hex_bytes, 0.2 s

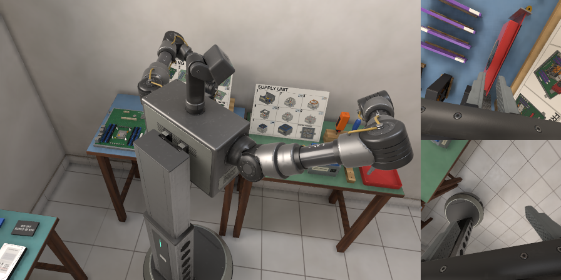R 576 862 724, 0 100 0, 74 0 -67, 110. L 25 1131 1251, -4 100 0, -4 -1 100, 19. Base. Camera 2129, 3 73 69, 100 -4 0

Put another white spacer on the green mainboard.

8008008008008008000005669117BD8087D67CBD2B800800800
